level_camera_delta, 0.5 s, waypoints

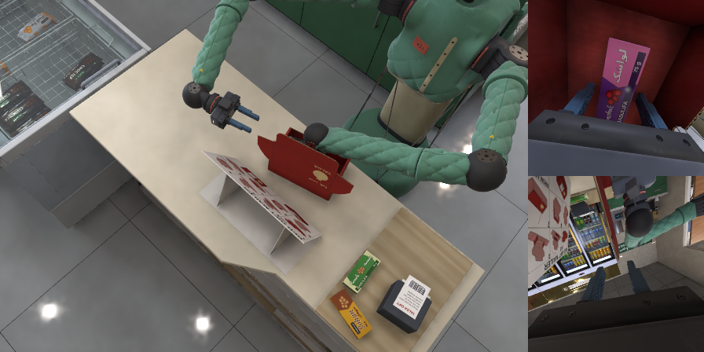R 25 1231 765, 87 0 -49, 49 -6 87, 40. L 239 1481 748, 0 100 0, 49 0 87, 74. Base. Camera 1499, 5 90 43, 100 -5 0

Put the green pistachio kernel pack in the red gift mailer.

R500500500500500500500 L500440500500502500500 B500501500
